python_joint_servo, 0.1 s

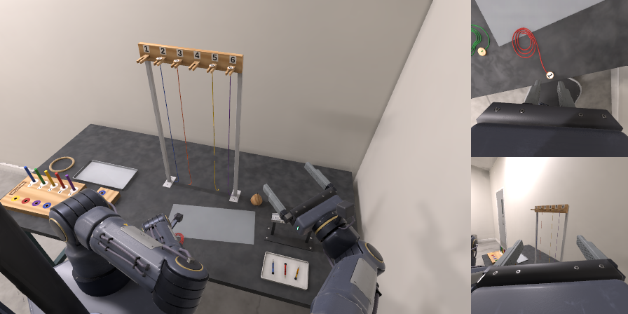R joints 30 28 25 100 72 78 45, 482 -100 547, 12 98 17, 98 -15 16, 110. L joints -70 105 -52 142 136 56 116, 257 162 70, 15 6 -99, 35 -94 0, 33. Torso joints 589. Camera 92 -375 1001, 48 59 -65, 79 -61 3
right.servo_j([0.529, 0.481, 0.443, 1.741, 1.252, 1.364, 0.787])
right.gripper.move(0.110)
left.servo_j([-1.222, 1.828, -0.900, 2.477, 2.368, 0.973, 2.025])
left.gripper.move(0.033)
torso.move(0.589)

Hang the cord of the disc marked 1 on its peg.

left.servo_j([-1.204, 1.845, -0.858, 2.466, 2.427, 0.967, 1.990])
